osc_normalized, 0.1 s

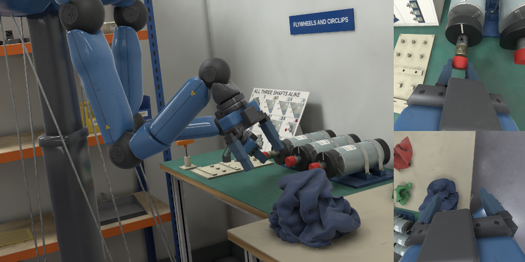R 506 -306 260, 43 -9 -90, -65 -72 -24, 94. L 445 412 81, 48 56 -68, 56 -79 -26, 34. Camera 595 -1547 562, -19 97 -18, 98 17 -11

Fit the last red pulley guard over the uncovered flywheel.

[0.000, 0.000, 0.000, 0.000, 0.000, 0.000, -1.00, 0.018, 0.015, -0.002, 0.000, 0.000, 0.000, 1.00]
